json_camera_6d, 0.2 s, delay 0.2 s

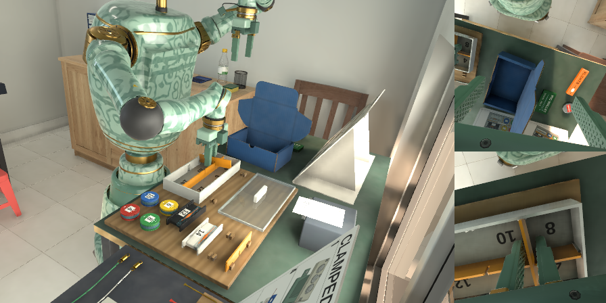R -55 31 1016, -11 89 44, 48 -35 81, 16. L 50 -333 1108, -10 89 44, 43 -36 83, 110. Camera 519, 10 -89 -44
{"right": {"position": [-0.055, 0.031, 1.016], "rotation": [-0.872, -0.299, 0.388, 0.478, -0.346, 0.807], "gripper": 0.016}, "left": {"position": [0.050, -0.333, 1.108], "rotation": [-0.897, -0.272, 0.350, 0.431, -0.358, 0.828], "gripper": 0.110}}

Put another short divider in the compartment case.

{"right": {"position": [-0.055, 0.025, 1.013], "rotation": [-0.872, -0.298, 0.389, 0.479, -0.347, 0.807], "gripper": 0.016}, "left": {"position": [0.049, -0.334, 1.108], "rotation": [-0.897, -0.271, 0.350, 0.432, -0.358, 0.828], "gripper": 0.110}}
